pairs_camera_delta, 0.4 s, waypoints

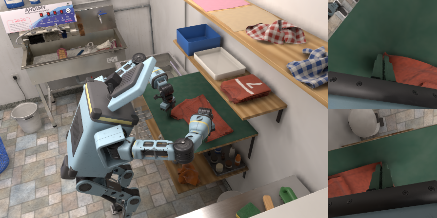R 249 187 1630, 11 76 64, -94 29 -19, 3. L 35 36 1831, 9 75 66, 58 -58 58, 2. Base. Camera 2092, -5 -77 -64

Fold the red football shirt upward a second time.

R: position x=+1 y=-6 z=-4 rotation rx=+0.5 ry=+0.1 rz=+0.3 grip=-3 | L: position x=+2 y=-19 z=-11 rotation rx=-0.2 ry=+4.5 rz=+1.3 grip=-2 | base forward=+0 left=+0 turn_left=+0.0
